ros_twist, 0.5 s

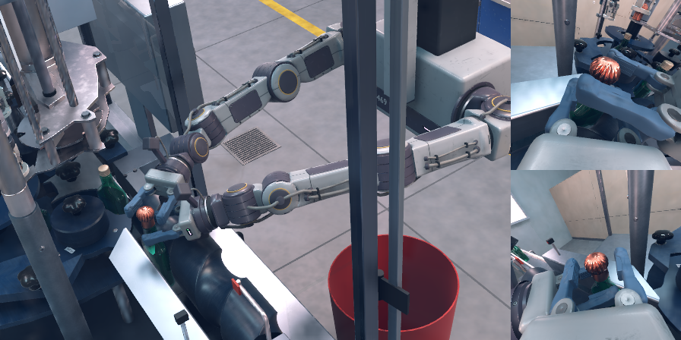R 704 0 1073, 82 57 -6, 57 -82 -1, 52. L 702 4 1036, 83 -52 -22, -53 -85 0, 43. Base. Camera 967 977 1942, -35 -69 -63, -84 53 -11

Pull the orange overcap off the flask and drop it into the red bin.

right_twist: {linear: {x: 0.001, y: -0.001, z: -0.001}, angular: {x: 0.00, y: 0.00, z: 0.00}}
right_gripper: {position: 0.000}
left_twist: {linear: {x: 0.001, y: -0.002, z: 0.000}, angular: {x: 0.00, y: 0.00, z: 0.01}}
left_gripper: {position: 0.000}
cmd_vel: {linear: {x: 0.000, y: 0.000}, angular: {z: 0.000}}
